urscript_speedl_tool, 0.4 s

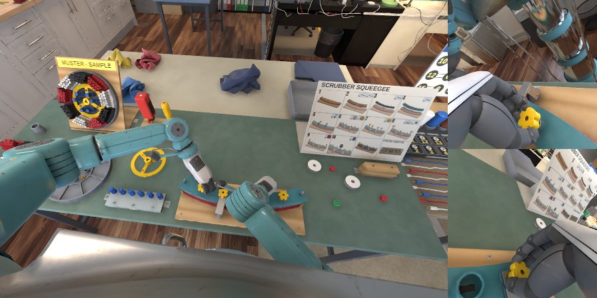R 120 590 225, 2 100 2, 74 -3 67, 19, tips 16 30 123, 24 62 124, 6 66 125. L -71 591 263, 4 100 -2, -72 4 70, 18, tips 16 -30 124, 24 -67 126, 6 -61 124. Base. Camera 682, 0 82 58, 100 0 0

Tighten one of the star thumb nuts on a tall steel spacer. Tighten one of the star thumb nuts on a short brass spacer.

speedl(in_tool([-0.008, 0.004, 0.000, 0.00, -0.01, 0.17]), a=5) # right
rq_move(194) # right
set_thumb([0.001, -0.054, 0.016]) # right
set_index([0.004, 0.023, 0.006]) # right
set_middle([0.002, 0.036, 0.010]) # right
speedl(in_tool([0.005, -0.003, -0.003, 0.00, 0.01, 0.17]), a=5) # left
rq_move(194) # left
set_thumb([-0.001, 0.055, 0.016]) # left
set_index([0.005, -0.045, 0.013]) # left
set_middle([0.002, -0.024, 0.008]) # left
set_base([0.000, 0.000, 0.000])
